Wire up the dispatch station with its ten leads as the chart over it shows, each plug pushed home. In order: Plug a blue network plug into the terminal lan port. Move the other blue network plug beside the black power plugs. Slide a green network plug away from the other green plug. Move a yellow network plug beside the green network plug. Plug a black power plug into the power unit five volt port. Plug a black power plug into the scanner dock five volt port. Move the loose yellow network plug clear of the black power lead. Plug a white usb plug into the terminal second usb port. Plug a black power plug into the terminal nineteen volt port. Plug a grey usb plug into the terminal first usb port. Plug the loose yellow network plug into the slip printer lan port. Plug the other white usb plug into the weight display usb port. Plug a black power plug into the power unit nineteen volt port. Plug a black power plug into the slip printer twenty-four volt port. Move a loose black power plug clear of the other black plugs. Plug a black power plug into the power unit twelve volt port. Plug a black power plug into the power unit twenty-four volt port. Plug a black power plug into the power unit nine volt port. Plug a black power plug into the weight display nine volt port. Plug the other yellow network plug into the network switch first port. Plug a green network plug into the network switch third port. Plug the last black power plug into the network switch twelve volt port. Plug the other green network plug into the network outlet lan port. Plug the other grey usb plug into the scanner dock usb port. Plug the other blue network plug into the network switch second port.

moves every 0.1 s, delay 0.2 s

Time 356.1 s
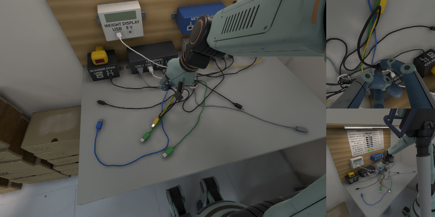C556 R508609348467591527430458557019t500529603i511500644m488500644e548508258 E485556

R552497525501514499500
R552498525502514500500
R553502526502515500500
R551507530502515500500
R541510539502515501500
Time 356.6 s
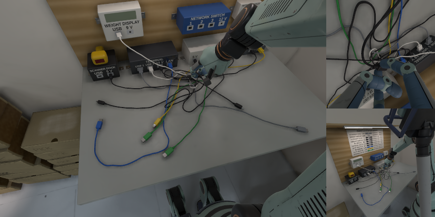C556 R537607361475590536447456573019t500529603i511500644m488500644e547508262 E485556

R532512549503515501500
R523512554503515501500
R516510552503514501500
R511507543503511501500
R507505530503507501500
